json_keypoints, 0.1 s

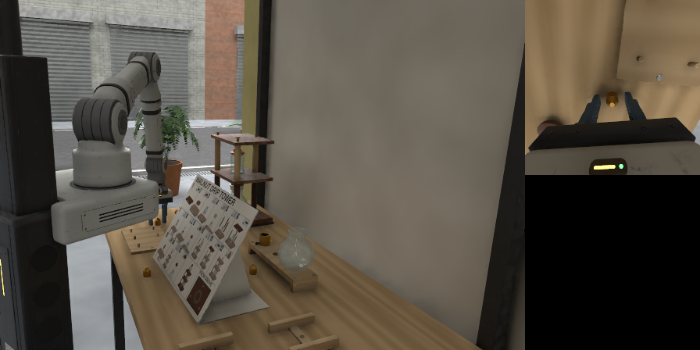R 466 269 736, 0 0 -100, -96 29 -1, 44. Base. Camera -592 -984 1293, 79 57 -22, 59 -81 3
{"arm": {"points": [465.7, 269.6, 856.1, 496.9, 259.7, 736.3, 435.6, 278.5, 736.0]}, "base": [0.0, 0.0, 0.000]}

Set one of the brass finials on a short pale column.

{"arm": {"points": [465.3, 270.0, 855.8, 481.2, 264.6, 735.9, 450.5, 274.1, 735.7]}, "base": [0.2, 0.0, 0.000]}
